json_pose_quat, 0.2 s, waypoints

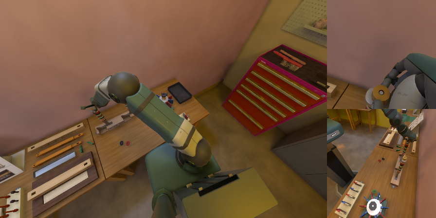R 576 474 291, -6 47 -88, 99 13 0, 12, tips 17 27 106, 18 65 108, 7 44 65. Base. Camera 5 150 978, 51 -18 -84, -33 -94 0
{"arm": {"position": [0.576, 0.474, 0.291], "rotation": [0.184, -0.639, -0.730, -0.160], "gripper": 0.012, "thumb": [0.017, 0.027, 0.106], "index": [0.018, 0.065, 0.108], "middle": [0.007, 0.044, 0.065]}, "base": [0.000, 0.000, 0.000]}

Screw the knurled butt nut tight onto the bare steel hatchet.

{"arm": {"position": [0.576, 0.474, 0.290], "gripper": 0.009, "thumb": [0.017, 0.028, 0.106], "index": [0.018, 0.063, 0.108]}}
